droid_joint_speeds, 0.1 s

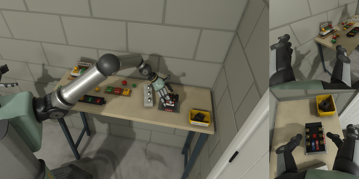R joints 12 131 -60 89 -62 -3 -75, 87 -888 1007, -40 -60 -69, -84 54 2, 71, tips 0 -45 145, 23 91 138, 0 44 146, -23 90 139. L joints 21 40 -6 130 -52 3 141, 506 54 1072, 41 -91 -7, -88 -37 -31, 126, tips 0 76 145, 23 -74 147, 0 -74 147, -23 -74 147. Torso joints 636. Base. Camera -627 -415 1853, 68 -23 -70, -31 -95 0

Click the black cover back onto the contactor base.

[-0.05, 0.33, 0.30, 0.18, -0.27, 0.21, 0.01, 0.28, 0.000, -0.031, -0.005, 0.000, 0.026, -0.023, 0.000, 0.038, -0.005, 0.000, 0.063, -0.063, 0.00, 0.00, 0.00, 0.00, 0.00, 0.00, 0.00, 0.00, 0.000, 0.000, 0.000, 0.000, 0.000, 0.000, 0.000, 0.000, 0.000, 0.000, 0.000, 0.000, 0.000, 0.000, 0.000, 0.00]
